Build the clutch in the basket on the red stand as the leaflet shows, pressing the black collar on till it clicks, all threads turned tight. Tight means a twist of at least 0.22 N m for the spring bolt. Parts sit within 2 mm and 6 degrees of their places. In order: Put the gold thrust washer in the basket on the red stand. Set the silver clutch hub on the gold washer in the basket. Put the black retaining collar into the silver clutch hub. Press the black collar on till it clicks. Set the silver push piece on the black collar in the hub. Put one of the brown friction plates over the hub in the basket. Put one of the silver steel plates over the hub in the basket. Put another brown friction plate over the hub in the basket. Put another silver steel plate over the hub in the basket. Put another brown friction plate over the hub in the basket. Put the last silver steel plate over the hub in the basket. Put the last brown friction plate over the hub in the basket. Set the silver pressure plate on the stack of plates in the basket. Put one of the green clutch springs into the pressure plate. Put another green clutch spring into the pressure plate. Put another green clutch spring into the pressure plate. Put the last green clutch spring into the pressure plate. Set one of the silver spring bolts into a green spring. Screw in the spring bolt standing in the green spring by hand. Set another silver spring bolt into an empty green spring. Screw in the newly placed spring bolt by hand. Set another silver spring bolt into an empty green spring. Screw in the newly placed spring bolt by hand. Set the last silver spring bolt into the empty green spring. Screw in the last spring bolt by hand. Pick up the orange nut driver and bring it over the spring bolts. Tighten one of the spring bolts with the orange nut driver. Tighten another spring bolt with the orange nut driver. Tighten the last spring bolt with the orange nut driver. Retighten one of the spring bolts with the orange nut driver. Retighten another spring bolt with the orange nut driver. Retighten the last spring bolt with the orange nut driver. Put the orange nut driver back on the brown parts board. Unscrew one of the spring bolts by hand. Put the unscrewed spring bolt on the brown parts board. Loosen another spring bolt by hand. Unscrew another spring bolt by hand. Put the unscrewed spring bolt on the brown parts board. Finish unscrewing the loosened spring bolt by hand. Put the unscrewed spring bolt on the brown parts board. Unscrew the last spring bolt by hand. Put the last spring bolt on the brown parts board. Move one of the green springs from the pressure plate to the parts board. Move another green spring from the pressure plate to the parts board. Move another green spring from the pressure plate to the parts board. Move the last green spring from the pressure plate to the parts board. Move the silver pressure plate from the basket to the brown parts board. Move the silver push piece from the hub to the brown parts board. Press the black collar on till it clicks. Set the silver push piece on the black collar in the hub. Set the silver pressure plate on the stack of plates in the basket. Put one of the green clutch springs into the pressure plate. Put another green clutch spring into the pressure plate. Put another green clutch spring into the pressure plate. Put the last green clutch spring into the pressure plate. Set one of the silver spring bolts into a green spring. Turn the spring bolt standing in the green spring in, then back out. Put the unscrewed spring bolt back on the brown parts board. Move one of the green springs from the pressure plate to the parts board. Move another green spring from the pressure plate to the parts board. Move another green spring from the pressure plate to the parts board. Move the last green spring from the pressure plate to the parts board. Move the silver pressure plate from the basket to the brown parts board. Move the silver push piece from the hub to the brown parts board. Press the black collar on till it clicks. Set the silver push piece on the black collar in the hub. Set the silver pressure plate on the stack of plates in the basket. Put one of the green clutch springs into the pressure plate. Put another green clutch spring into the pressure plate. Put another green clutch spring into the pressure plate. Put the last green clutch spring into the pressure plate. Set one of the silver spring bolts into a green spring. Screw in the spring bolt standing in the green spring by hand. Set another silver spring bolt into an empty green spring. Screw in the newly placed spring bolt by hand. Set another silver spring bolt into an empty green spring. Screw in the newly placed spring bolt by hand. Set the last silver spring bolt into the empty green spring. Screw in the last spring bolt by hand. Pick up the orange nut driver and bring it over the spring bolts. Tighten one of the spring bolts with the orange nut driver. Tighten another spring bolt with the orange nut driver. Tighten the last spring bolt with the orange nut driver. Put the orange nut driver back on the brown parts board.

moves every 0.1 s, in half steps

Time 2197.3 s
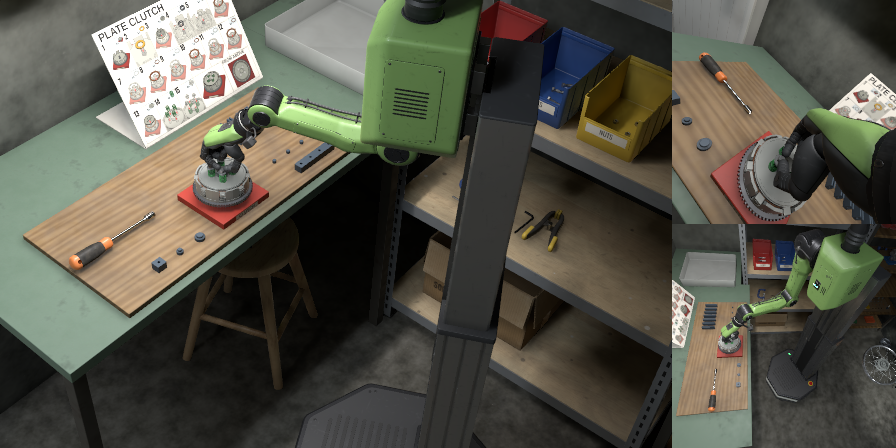C543 R451832652500600500407500536000t517535607i519555609m507544570r490542562e546790632

Rt499509496
Rt499509496i502491496
Rt498510496
hold
Rt499510496i498491495
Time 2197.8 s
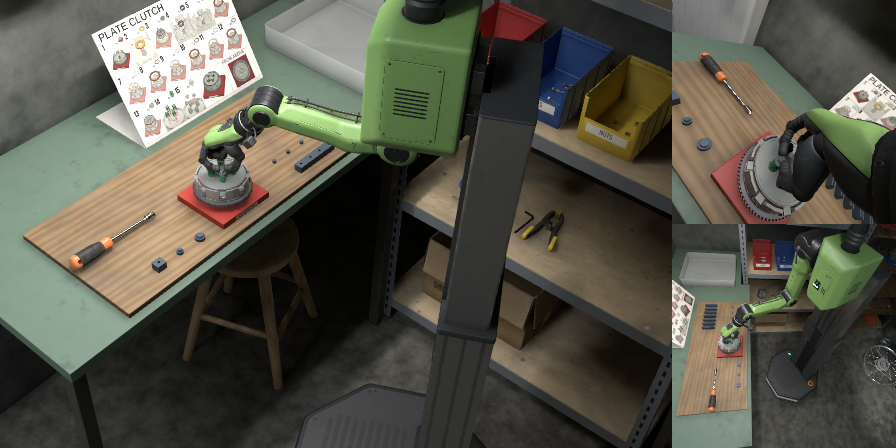C543 R451832652500600500407500536000t514535608i524554609m507544570r490542562e546790631

Rt500510496
Rt496501499i501499499
Rt495499499i503502499
Rt496498499i503503499
Rt500497500i501504500
